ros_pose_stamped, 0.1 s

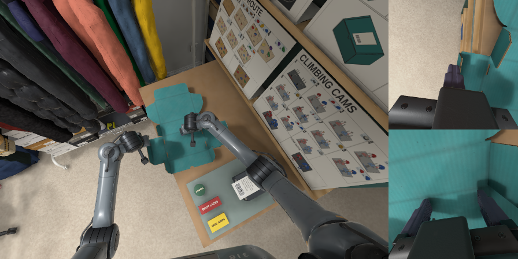R 533 -35 17, 19 2 -98, 13 -99 0, 89. L 479 216 71, 26 4 -97, 12 -99 -1, 0. Base. Head -9 69. Camera 216 -8 855, 36 -5 -93, -15 -99 0
right_pose: {position: {x: 0.5327, y: -0.0349, z: 0.0171}, orientation: {x: -0.993, y: -0.065, z: -0.098, w: 0.006}}
right_gripper: {position: 0.0892}
left_pose: {position: {x: 0.4789, y: 0.2165, z: 0.0713}, orientation: {x: -0.989, y: -0.060, z: -0.131, w: 0.011}}
left_gripper: {position: 0.0000}
base: {forward: 0.0000, left: 0.0000, turn_left: 0.000}
head: {pan: -0.151, tilt: 1.201}

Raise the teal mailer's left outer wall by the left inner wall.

right_pose: {position: {x: 0.5269, y: -0.0378, z: 0.0053}, orientation: {x: -0.994, y: -0.061, z: -0.096, w: -0.001}}
right_gripper: {position: 0.0896}
left_pose: {position: {x: 0.4779, y: 0.2096, z: 0.0743}, orientation: {x: -0.990, y: -0.060, z: -0.130, w: 0.009}}
left_gripper: {position: 0.0005}
base: {forward: -0.0001, left: 0.0000, turn_left: 0.000}
head: {pan: -0.150, tilt: 1.200}
